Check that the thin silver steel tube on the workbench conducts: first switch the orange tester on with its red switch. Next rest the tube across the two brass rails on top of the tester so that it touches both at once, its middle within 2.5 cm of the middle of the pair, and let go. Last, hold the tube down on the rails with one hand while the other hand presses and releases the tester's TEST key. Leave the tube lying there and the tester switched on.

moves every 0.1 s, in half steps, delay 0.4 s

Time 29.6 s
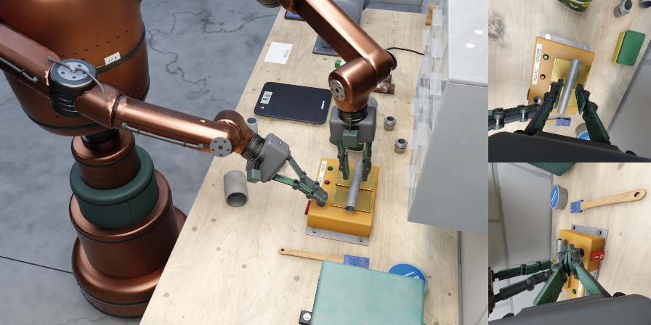C545 R533733454579555472439577480000e398671481 L556728468514599500595486472029e505642542

L498506499
L498512499
L500514500
L500514500
L500510500
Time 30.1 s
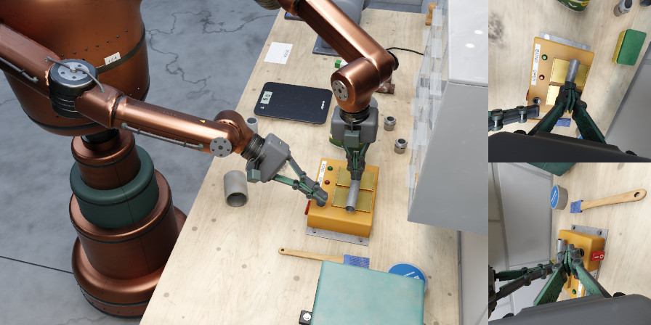C545 R533733454579555472439577480000e398671481 L556728468513599500595487471000e505643542

hold
hold
hold
R500508500 L499510502
R498516499
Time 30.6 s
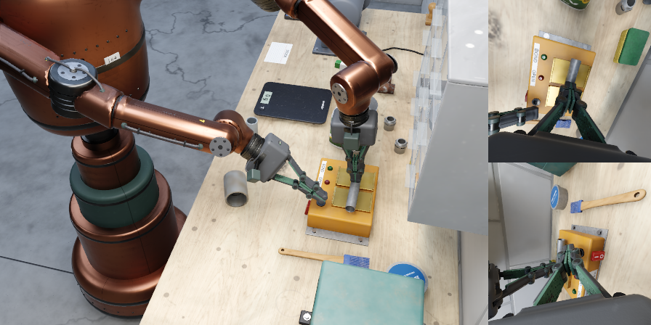C545 R533733454579555472439577480000e398671481 L556730468514599500595487471000e505645541

R498522499
R498522499
R500520500 L500510500
R500518500
R500514500
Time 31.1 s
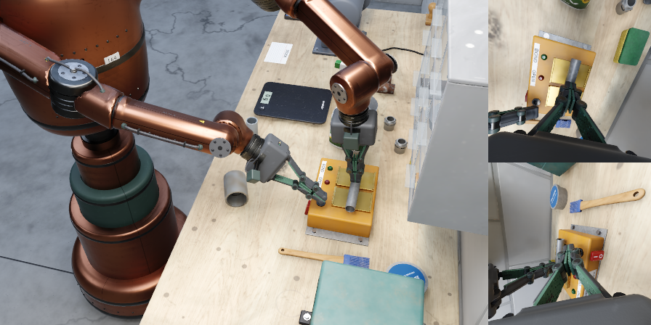C545 R533734454579555472439577480000e398672482 L556730468514599500595487471000e506645542

hold
L500512500
hold
hold
R500496500
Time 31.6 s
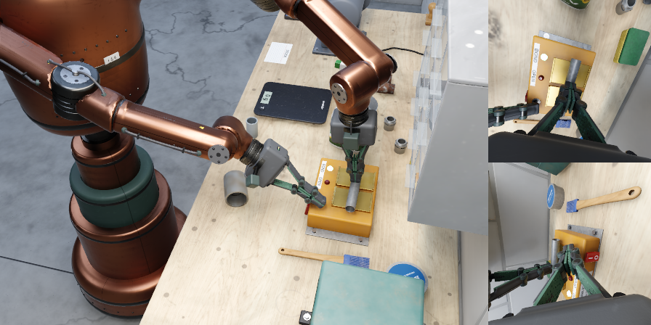C545 R532737454579554471440577480000e398675483 L556730468514599500595487471000e505645541

R501482498500500500500
R499468498
R496462499
R494462498
R494470498 L499510502
R495476496 L499500502
R496482499 L499486502
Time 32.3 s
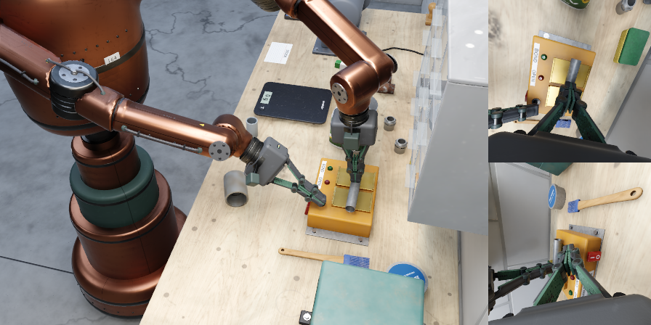C545 R532735454579554471440577480000e398672481 L556730468514599500595487471000e506645542

R496484499 L498470501
R496486499 L498458501
L495466503
L498482501
hold
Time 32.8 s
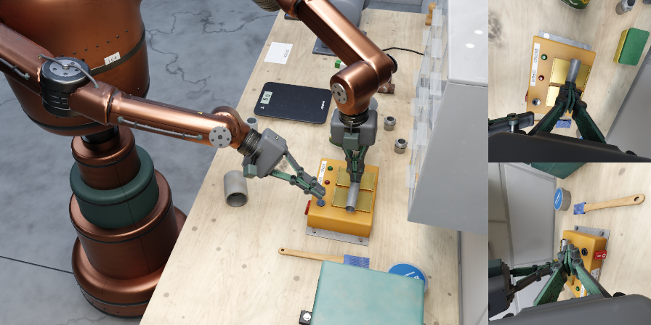C545 R531728454579554471440578480000e396667477 L556730468514599500595487471000e506644542

hold
hold
hold
L496498499
L496500499
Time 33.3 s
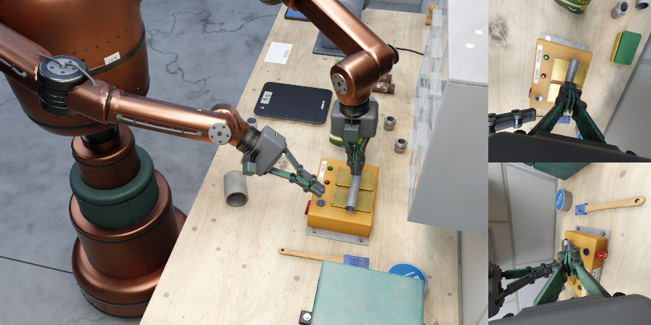C545 R531727454579554471440577480000e395665476 L556724468514599500595487471000e506641543

hold
hold
hold
R488492499500500500540 L495484503501500498540
R476484497500500500540 L492468506501500498540
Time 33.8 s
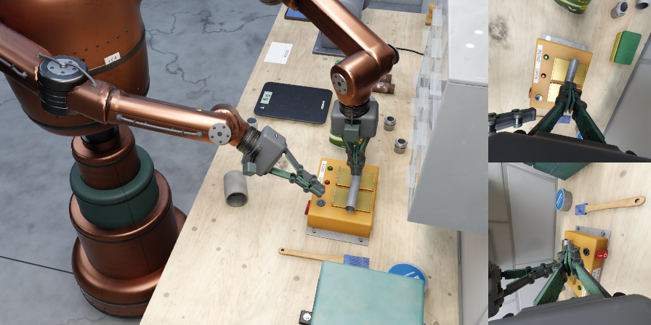C545 R531727454579554471440577480000e395665476 L556724468514599500595487471000e506641543

R462472493500500500540 L487448509501500498540
R454468493500500500540 L482438511500500500540
R452466492499500502540 L480434511500500500540
R454468495499500502540 L484436512500500500540
R458470494501500502540 L485442510500500500540
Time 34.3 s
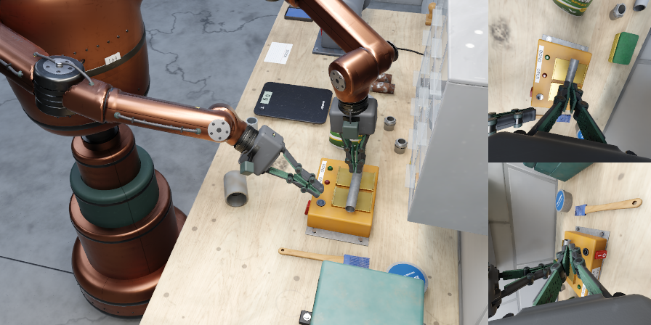C545 R529725453579554471440578480007e394664474 L555721468514599500595486471007e506638543

R464474496502500501533 L487450509502500501533
R478484498 L490468505
R490492499500500500500
R498498499
hold
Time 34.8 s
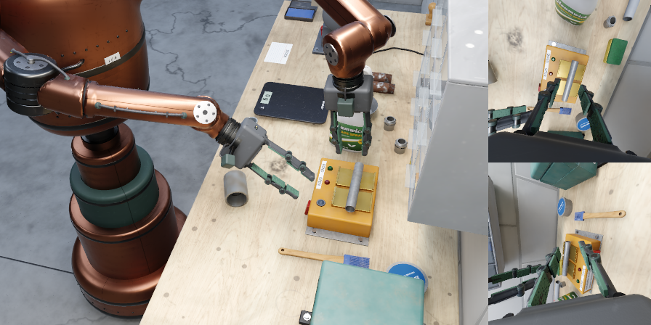C545 R519718452579554471440577480051e385655464 L551708471515599500595486471050e507628549

hold
hold
hold
hold
hold
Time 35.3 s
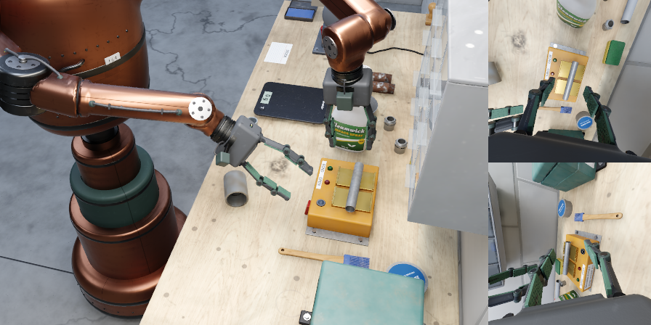C545 R517717451579554471440577480070e383653461 L551705471515599501595486471070e506626549

hold
hold
hold
hold
hold
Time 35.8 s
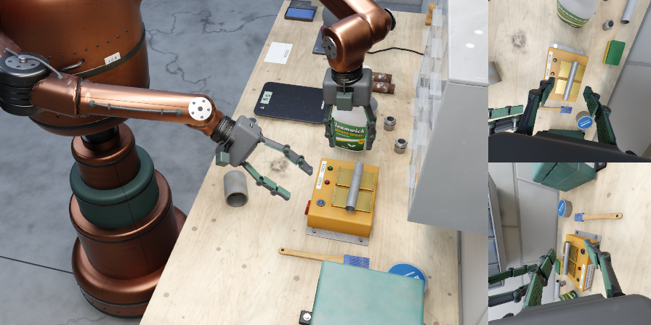C545 R517717451579554471440577480070e383653461 L551705471515599501595486471070e506626549

hold
hold
hold
hold
hold
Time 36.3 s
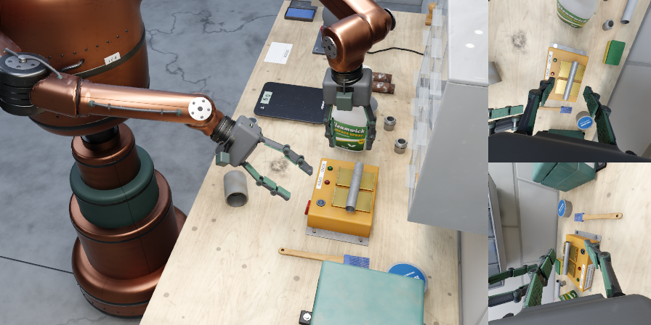C545 R517717451579554471440577480070e383653461 L551705471515599501595486471070e506626549

done
